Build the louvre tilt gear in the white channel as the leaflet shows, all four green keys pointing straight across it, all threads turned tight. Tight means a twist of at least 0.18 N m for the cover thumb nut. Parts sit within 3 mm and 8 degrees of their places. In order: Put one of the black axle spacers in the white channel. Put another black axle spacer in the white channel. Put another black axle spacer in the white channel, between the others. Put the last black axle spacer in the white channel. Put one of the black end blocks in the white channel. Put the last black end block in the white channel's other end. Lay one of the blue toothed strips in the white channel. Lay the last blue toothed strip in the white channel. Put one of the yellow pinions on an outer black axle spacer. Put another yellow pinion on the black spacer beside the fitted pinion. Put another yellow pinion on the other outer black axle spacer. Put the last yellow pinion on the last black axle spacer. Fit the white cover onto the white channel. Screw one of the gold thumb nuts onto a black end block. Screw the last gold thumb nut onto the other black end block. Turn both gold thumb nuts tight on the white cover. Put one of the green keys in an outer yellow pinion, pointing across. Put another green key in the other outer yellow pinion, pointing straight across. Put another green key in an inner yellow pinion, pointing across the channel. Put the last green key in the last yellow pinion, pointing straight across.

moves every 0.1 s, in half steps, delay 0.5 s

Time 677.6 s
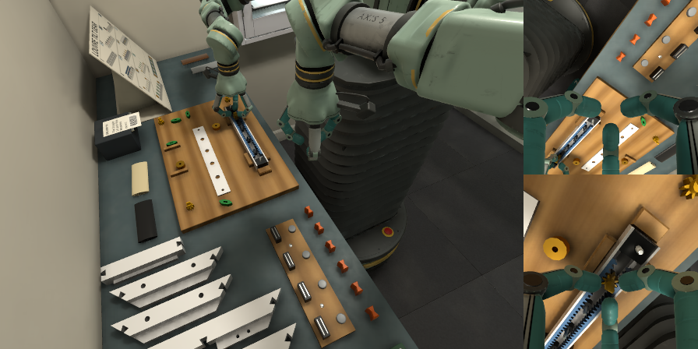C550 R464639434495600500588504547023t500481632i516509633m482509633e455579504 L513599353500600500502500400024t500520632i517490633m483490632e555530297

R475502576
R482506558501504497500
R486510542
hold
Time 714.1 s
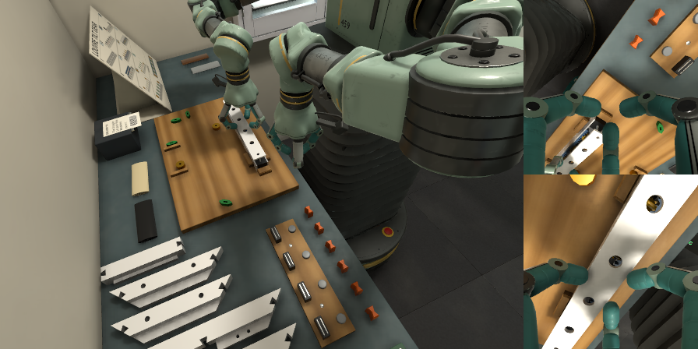C550 R474634415500600500592500539041t500466634i523513632m479513632e451576481 L507615362500600500502500400023t500519633i517490633m483490632e539539302

R505504502497498510500
R505506502497498510500
hold
R503504501
R503504501
R501508502
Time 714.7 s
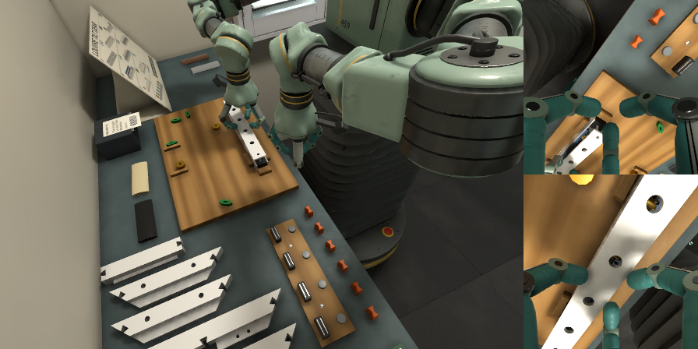C550 R474635415499600499592502539041t500466634i523513632m479513631e451576481 L507615362500600500502500400023t500519633i517490633m483490632e539539302

R501512502
R501514502
R503514501
R503514501
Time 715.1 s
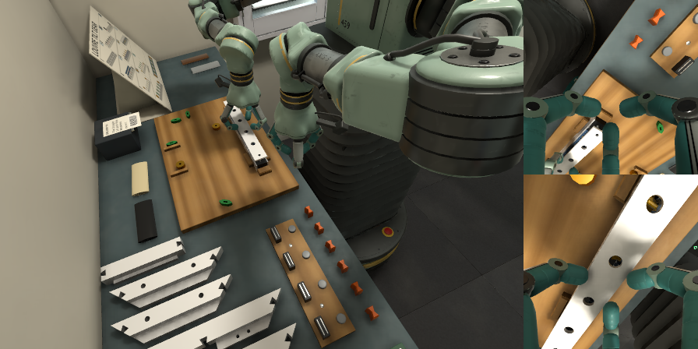C550 R475636415495600498592505539041t500466634i523513632m479513631e451577481 L507615362500600500502500400023t500519633i517490633m483490632e539539302

R501514502
hold
hold
hold
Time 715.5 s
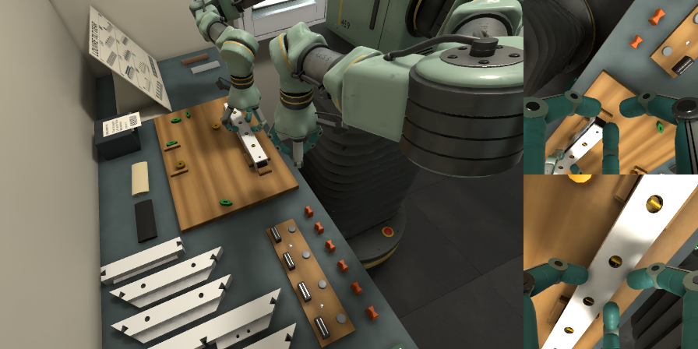C550 R475638415495600498592505539041t500466634i523513632m479513631e451578481 L507615362500600500502500400023t500519633i517490633m483490632e539539302

R503498501
hold
hold
Rt500504498i499497499m500498500
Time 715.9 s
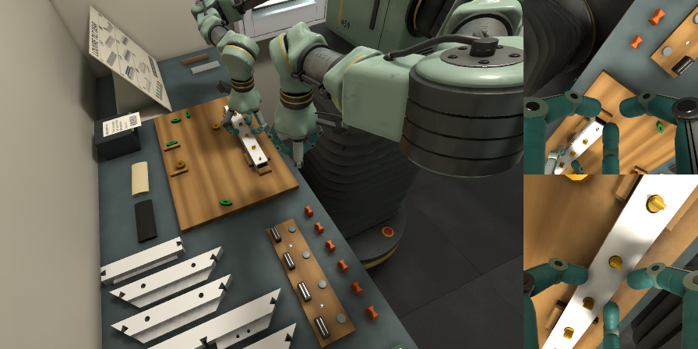C550 R475640415495600498592505539041t500466634i523513632m479513631e452581481 L507615362500600500502500400023t500519633i517490633m483490632e539539302

Rt500501500i500499500m501500500
Rt500499501i501501500m499501500
Rt500497504i503502500m497502500
Rt500496505i504502500m496502500
Rt500491509i509505509m490505509
Rt500494507i508505509m491505509
Rt500500502m492504507
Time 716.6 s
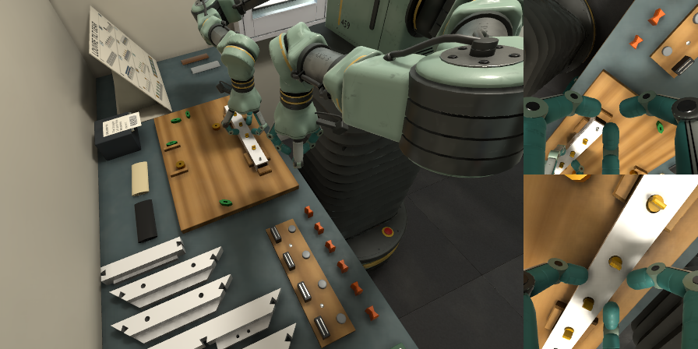C550 R475641415495600498592505539041t500466634i523513632m479513631e452581481 L507615362500600500502500400023t500519633i517490633m483490632e539539302

Rt500500499i502501502
Rt500500499
Rt500501498
hold
